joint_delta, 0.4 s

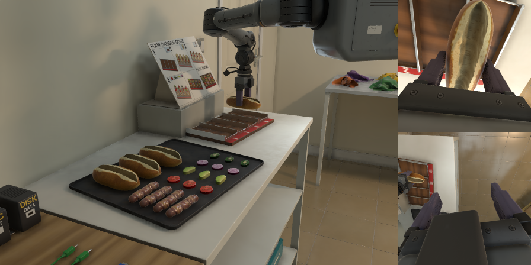R joints 160 26 -127 113 -68 56 -164, 392 -158 524, 0 0 -100, -50 -87 0, 94. L joints 81 32 -101 83 -74 -5 1, 522 201 101, 0 0 -100, 64 -77 -1, 67. Torso joints 638. Base. Camera -1075 874 529, 91 -26 -32, -28 -96 0

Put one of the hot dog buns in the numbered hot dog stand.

R500500500499500500499500 L487425479389531519469499 B500500500
